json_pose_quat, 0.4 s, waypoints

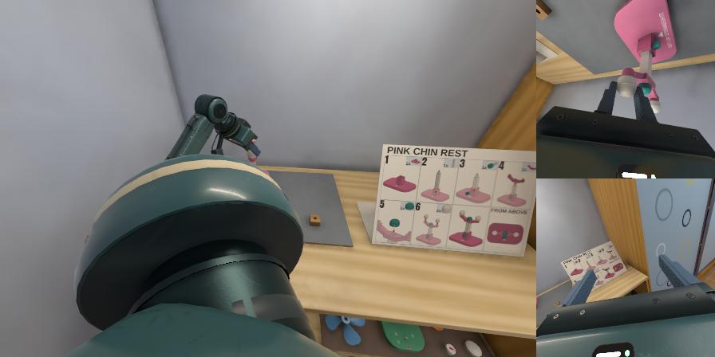R 429 -226 381, 86 51 -7, 51 -86 -3, 110. L 230 645 212, 56 27 -79, -44 90 0, 31. Base. Head 68 36. Camera 62 82 525, 30 75 -59, 93 -37 0
{"right": {"position": [0.429, -0.226, 0.381], "rotation": [0.188, -0.708, -0.183, -0.655], "gripper": 0.110}, "left": {"position": [0.230, 0.645, 0.212], "rotation": [0.319, -0.215, 0.920, 0.073], "gripper": 0.031}, "base": [0.000, 0.000, 0.000], "head": [1.193, 0.633]}

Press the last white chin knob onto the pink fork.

{"right": {"position": [0.428, -0.226, 0.381]}, "left": {"position": [0.230, 0.645, 0.211], "rotation": [0.319, -0.214, 0.920, 0.074], "gripper": 0.048}, "head": [1.185, 0.633]}
